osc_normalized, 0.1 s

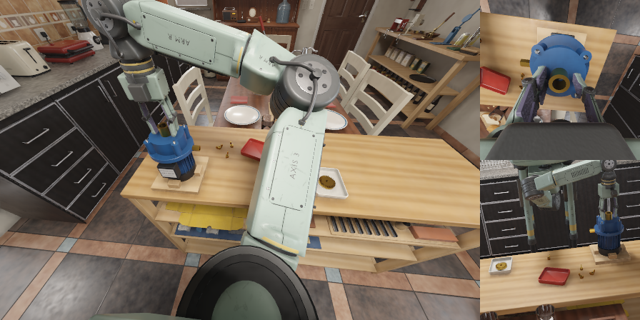R 601 261 217, -1 0 -100, -10 100 0, 47. Base. Head 5 47. Camera 235 7 490, 68 6 -73, 9 -100 0

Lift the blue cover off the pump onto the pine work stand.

[0.000, 0.000, 0.000, 0.000, 0.000, 0.000, 0.85, 0.000, 0.000, 0.000, 0.000, 0.000]
